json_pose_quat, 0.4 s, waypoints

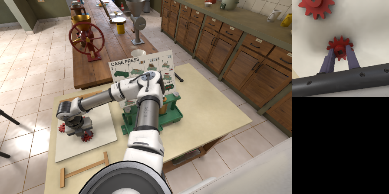R 640 160 34, 1 0 -100, -1 -100 0, 27. Base. Head -22 49. Camera 242 -29 684, 61 -25 -75, -37 -93 0
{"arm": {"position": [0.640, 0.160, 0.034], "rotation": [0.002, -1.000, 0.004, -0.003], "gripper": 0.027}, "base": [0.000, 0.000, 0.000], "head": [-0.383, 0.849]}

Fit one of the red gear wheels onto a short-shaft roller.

{"arm": {"position": [0.630, 0.068, 0.149], "rotation": [0.003, -1.000, -0.009, -0.001], "gripper": 0.001}}
